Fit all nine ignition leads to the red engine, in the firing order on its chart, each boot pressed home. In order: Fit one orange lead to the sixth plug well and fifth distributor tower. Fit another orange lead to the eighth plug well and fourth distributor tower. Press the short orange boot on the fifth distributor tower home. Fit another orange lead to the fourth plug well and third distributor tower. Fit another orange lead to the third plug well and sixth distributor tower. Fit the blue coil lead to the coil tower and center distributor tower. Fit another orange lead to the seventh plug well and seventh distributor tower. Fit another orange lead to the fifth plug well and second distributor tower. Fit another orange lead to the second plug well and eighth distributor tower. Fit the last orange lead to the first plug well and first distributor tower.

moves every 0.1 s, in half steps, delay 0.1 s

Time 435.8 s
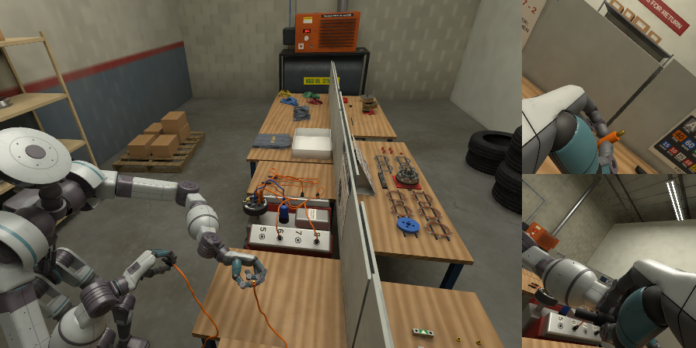C531 R402711435551568552547427549012t521544652i535576655m509576654e294778370 L484725416532534412406500466000t524452632i526424635m509444579e393715557

hold
hold
hold
hold
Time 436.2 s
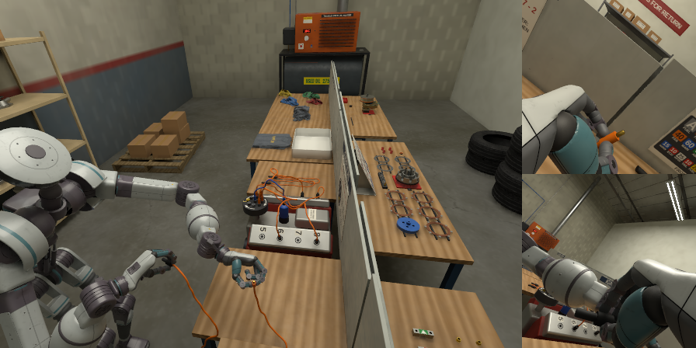C531 R402711435551568552547427549012t521544652i535576655m509576654e294778370 L484725416532534412406500466000t524452632i526424635m509444579e393715557

hold
R496474490506502492500
R495448478513504484500
R493432472515504482500
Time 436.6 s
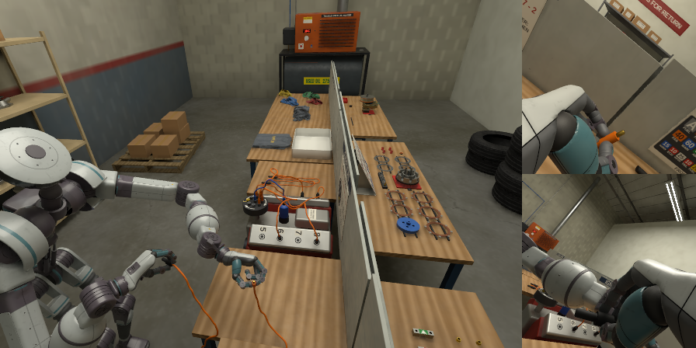C531 R401707433554564554545424547012t521544652i535576655m509576654e294779371 L484725416532534412406500466000t524452632i526424635m509444579e393715557

R491430472517504481500
R493428474517504479500
R493432476517504481500
R495434478515504482500
